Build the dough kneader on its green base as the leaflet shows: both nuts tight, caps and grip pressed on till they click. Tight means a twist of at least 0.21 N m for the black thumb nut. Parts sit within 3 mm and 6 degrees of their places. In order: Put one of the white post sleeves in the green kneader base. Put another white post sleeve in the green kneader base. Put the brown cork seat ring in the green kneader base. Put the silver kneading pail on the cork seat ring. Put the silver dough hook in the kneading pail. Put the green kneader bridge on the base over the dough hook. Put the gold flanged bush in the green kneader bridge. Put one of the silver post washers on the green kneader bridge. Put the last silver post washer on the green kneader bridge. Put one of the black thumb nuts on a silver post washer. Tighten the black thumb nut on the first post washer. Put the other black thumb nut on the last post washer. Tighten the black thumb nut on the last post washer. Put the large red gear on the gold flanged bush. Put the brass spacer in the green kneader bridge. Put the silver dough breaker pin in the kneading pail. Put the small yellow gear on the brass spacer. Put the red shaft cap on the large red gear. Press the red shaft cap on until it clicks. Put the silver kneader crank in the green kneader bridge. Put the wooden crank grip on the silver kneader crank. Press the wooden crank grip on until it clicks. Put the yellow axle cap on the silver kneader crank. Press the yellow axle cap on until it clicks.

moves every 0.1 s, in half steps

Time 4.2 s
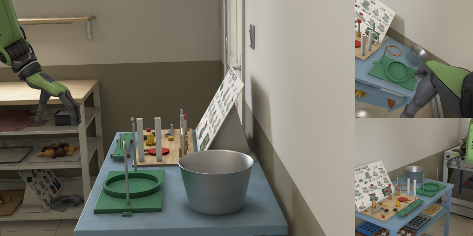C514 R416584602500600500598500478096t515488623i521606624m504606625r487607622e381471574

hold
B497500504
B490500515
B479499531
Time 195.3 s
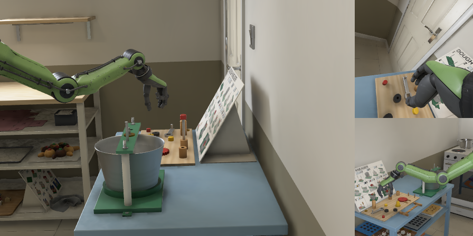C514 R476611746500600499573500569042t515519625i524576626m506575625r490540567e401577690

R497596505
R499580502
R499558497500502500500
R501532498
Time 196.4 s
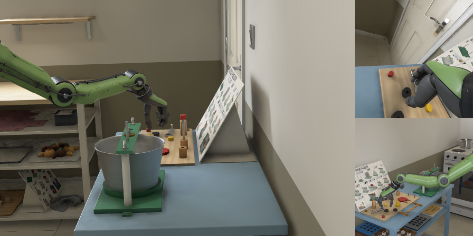C514 R476627746500600499573500568042t515519625i524576626m506575625r490540567e399580688

R498534503
R498542503500502500500
R500534500
R500520500
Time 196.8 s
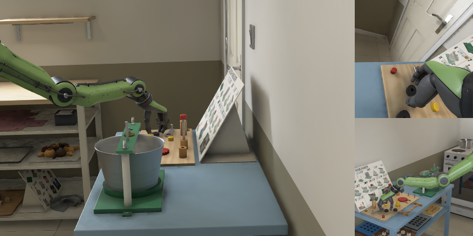C514 R476634747500600500574500567042t515519625i524576626m506575625r490540567e399580688

hold
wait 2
R500500500
Rt500505500i500495500m500496500
Rt500506500i500494500m500495500
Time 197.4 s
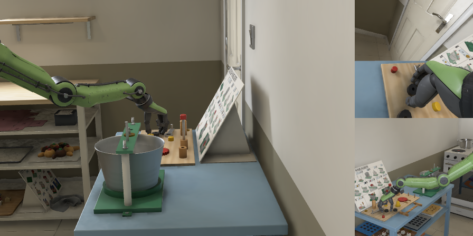C514 R476635747500600500574500567040t515520625i524575626m506575625r490540567e399580688

Ri500494499m500495500
Rt500505500i500494500m500495500
Rt500505500i500494500m500495500
Rt500505499m500495500
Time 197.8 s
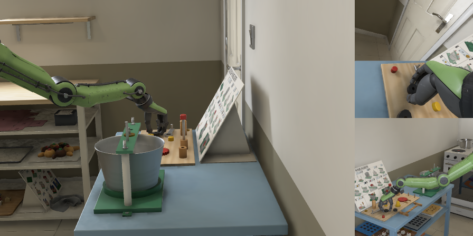C514 R476635747500600500574500567026t515526625i524567626m506568625r490540567e399580688

Rt500503500i500497500m500495500
Rt500502499m500500499r500500499
Rt500507498i500496499m500498499
Rt501512497i499495498m500497498r500500497
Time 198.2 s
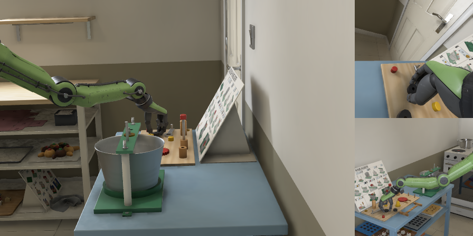C514 R476635747500600500574500567024t515527625i524565626m506566625r490540566e399580688

Rt501513497i499493498m500495499r500500497
Rm500495498r500500497
Rr500500497
Rr500500497
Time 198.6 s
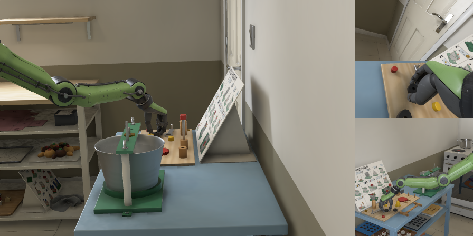C514 R476635747500600500574500567022t515528624i524565626m507566625r490540562e399580688

Rr500500497
R500496500
R500476500r500501497
R500456500500498500500
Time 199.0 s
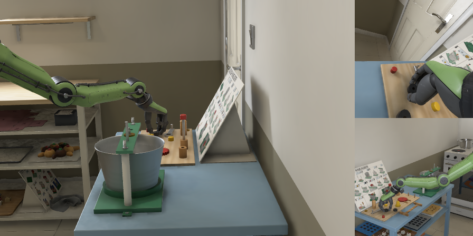C514 R476633746500600500574500567022t515528624i524565626m507566625r490541559e399580688

R499446502
R497452501t502511497r500501498
R500470500
R500488500500500500500
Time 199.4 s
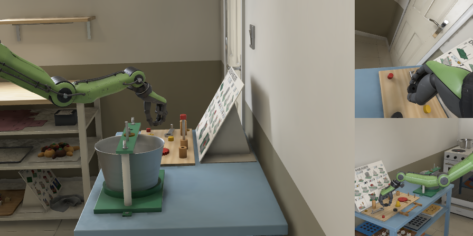C514 R476624747500600500573500568022t515528624i524565626m507566625r490542556e399580689

hold
hold
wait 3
R499502502
hold
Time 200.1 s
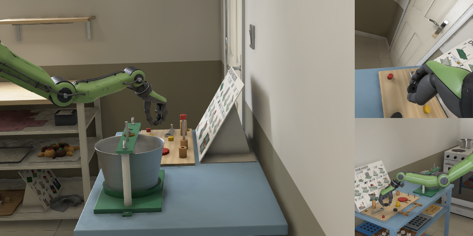C514 R476624747500600500573500568022t515528624i524565626m507566625r490542556e399580689

hold
hold
B495500498
B483500491
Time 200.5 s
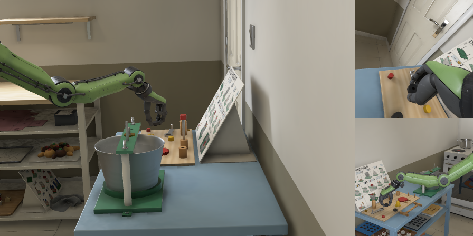C514 R475625746500600500573500568022t515528624i524565626m507566625r490542556e398580688

B468501483
B458501477
R494492494 B458501478
R498496499 B469500484
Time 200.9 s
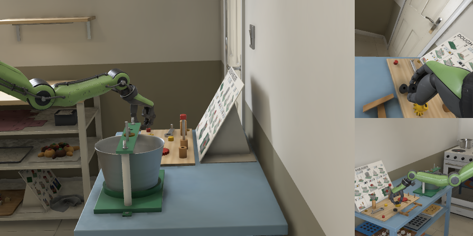C514 R463623729501600500577499563022t515528624i524565626m507566625r490542556e385580678

R504504505 B486500493
hold
hold
hold
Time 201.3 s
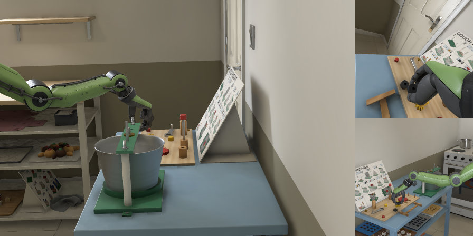C514 R463625729500600500578500563022t515528624i524565626m507566625r490542556e381580676

hold
hold
hold
R502498501
